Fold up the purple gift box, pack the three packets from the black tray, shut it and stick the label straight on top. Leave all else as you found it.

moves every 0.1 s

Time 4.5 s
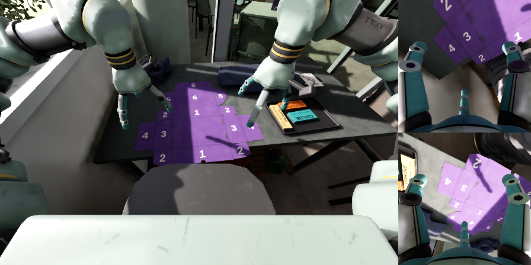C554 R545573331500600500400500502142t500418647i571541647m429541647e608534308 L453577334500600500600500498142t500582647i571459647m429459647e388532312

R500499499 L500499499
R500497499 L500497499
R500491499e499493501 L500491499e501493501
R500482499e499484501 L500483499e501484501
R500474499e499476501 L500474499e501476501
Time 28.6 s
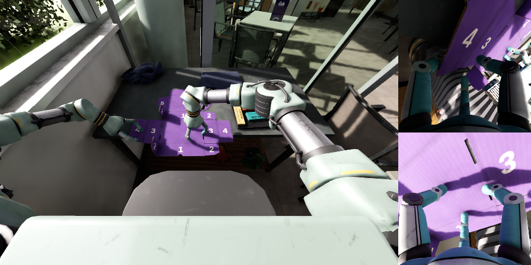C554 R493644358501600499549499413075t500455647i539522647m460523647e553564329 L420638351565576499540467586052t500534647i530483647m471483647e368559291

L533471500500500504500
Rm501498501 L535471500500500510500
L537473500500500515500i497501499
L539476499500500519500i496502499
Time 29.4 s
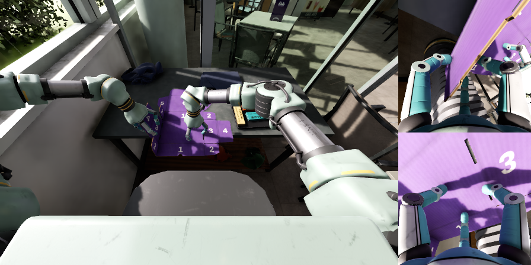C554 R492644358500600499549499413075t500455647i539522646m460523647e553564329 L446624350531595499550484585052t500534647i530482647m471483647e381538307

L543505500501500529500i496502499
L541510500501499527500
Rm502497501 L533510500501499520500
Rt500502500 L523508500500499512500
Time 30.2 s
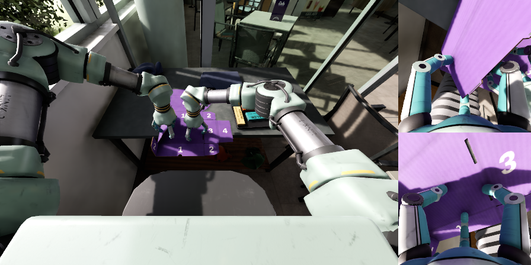C554 R492644358500600499549499413075t500455647i540522646m460523647e553564329 L461628350495600501552502586051t500534647i529484646m471483647e411531324

Ri495496501m503497500
Rm503497500
hold
hold
L482492497500500493500
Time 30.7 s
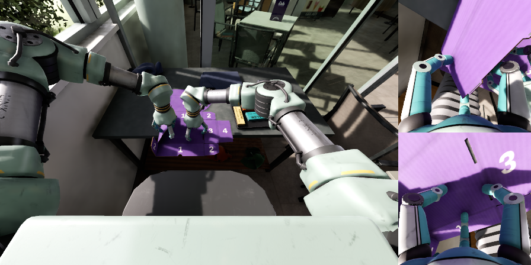C554 R492644358501600499549499413075t500455647i540522647m460523647e552564329 L461628350495600501552502586051t500534647i529484646m471483647e411531324

Rm504497500 L464486495500500486500i499500500
L451483492500499482500
Ri495497500 L451486488500500483500e431514455
L460491482499500487500e444514458
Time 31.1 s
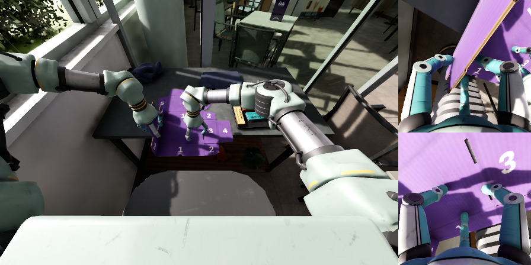C554 R492644358501600500549499413074t500456647i540522647m461523646e553564329 L446623347515599501551492586051t500534647i528484646m471483647e389532312

R502508499 L472495476499500492500i501500500e460512466
R502504499 L491497474500500498500
R502497499t500500499 L508498478500500504500
R503483500t500500499 L527501492500500511500
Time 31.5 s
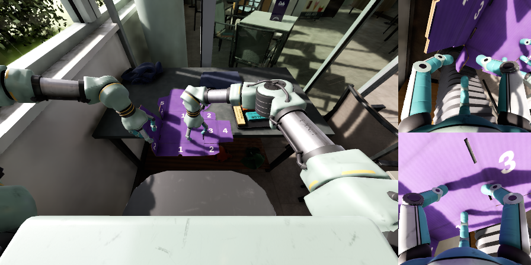C554 R493644357501600499550499413070t500456646i537520647m463521647e553564329 L443622339517599500551491586051t500534647i529484647m471483647e378534303

R505469503502501503500t500504500i497499500m505497500 L540506508500500516500t500504500i504498500m497498500
R512464508504501506500t500510501i502502500m505497500 L542515522500500515500t500511500i510494500m490494500
R519471513505502509500m505498500 L534524529500500511500
R524479518507502512500t500505500i503502500m505498500 L521534534
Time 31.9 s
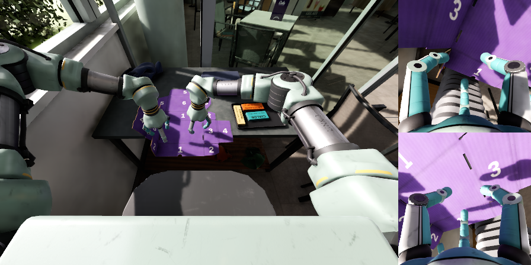C554 R496633360493600504548507413060t500465647i537521647m468518647e560558328 L455628346501600500552500586070t500543647i537479647m463478647e397533318

R526485521508503513500t500505498i490495498m508496498 L512539535
R528488523509503514500t500515495i476486493m520489492 L506540531t500501500
R529489523509503514500t500500501i496498500m499500500 L505536524501500500500
R529489523509502515500t500495502i502501502 L503529513
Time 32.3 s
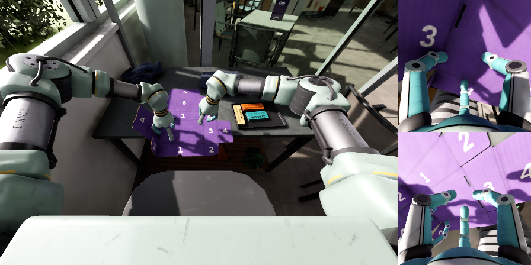C554 R506629369477596515542524413040t500471645i525515645m477513644e577559325 L458642357500600500551500586073t500545647i539478646m461478647e407544324

R529489523509502515500m490506504 L502522505502500500500
R529489523509502515500 L501513500505500500500
R528489524509503514500 L499511498509500500500
R527492525508503514500 L499511497511500500500t500502500m500502501
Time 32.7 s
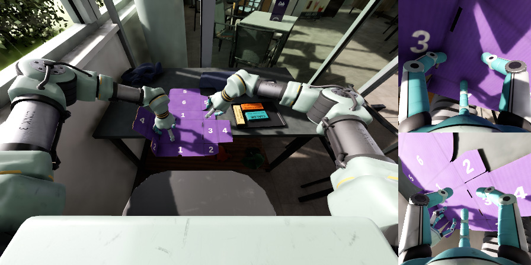C554 R515625379461588527534541415052t500466647i529517647m471517647e591564320 L458644359500600507551494586074t500543646i539476646m461475645e408547326

R526495525508502513500 L499511497512500500500m500503502
R521502523507502511500 L499511497512500500500t500503500i500502501
R516509520506502509500e507512494 L499511497512500500500t500503501m499504503e491514496
R507520515503501506500e498520495 L499511498511500500500t500503501i499503502m499504502e492516496
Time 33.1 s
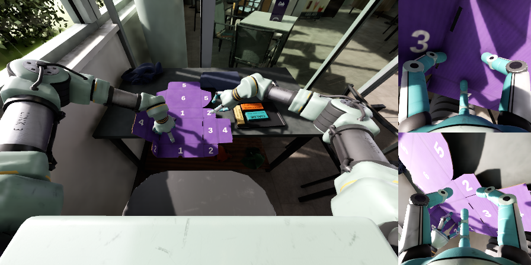C554 R522626387450580535526552418052t500466647i529517647m471517647e598569315 L458644358500598520551482584074t500544646i540476646m462476646e404547325

R502527512 L499511499508500500500t500503501m499504502
R494530509 L499511501505501500500t500503501m498505502
R490525508
R485513504
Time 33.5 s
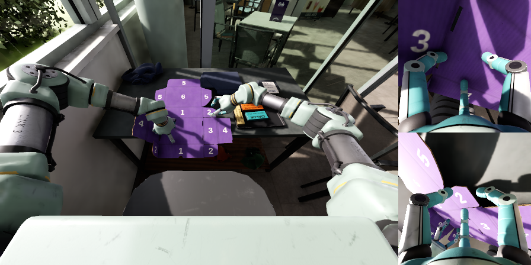C554 R521636390449579535525553419052t500466647i529517647m471517647e594577315 L458644358500597525552478583074t500545647i540477646m462477646e403548324

R481499500
R481485496500501498500
R481476494500501497500 Li498503502
R481471494499502493500 Lm498505503
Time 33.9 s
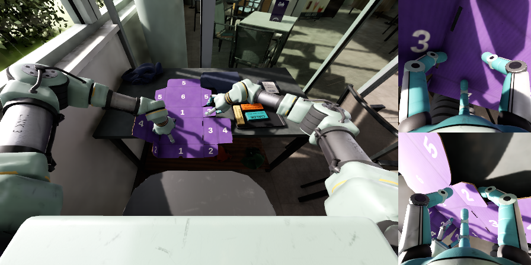C554 R514631389451580536526552419053t500466647i530518647m471517647e591575317 L458644358500597525552478583074t500545647i539477647m462477646e403548324

R477473494497503489500
R471477496495504484500 Lm497505502
R466482497494505482500i498499499 Lt500503501
R464488499494505480500i497499499 Li498503501
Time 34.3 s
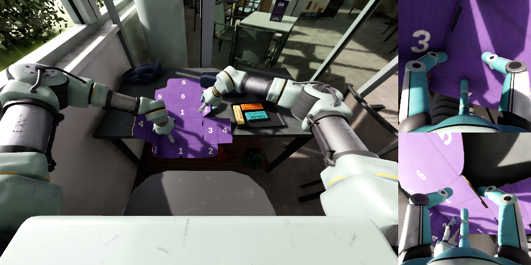C554 R505623387469589533530542414053t500466647i531517647m471517647e581564325 L458644358500597525552478583074t500545647i539477647m462477647e403548324

R463495501495505481500 Lt500503500m497505501
R463502502496504485500 Lm496505501
R465508503498503490500i497499500
R469515504 Li498503501
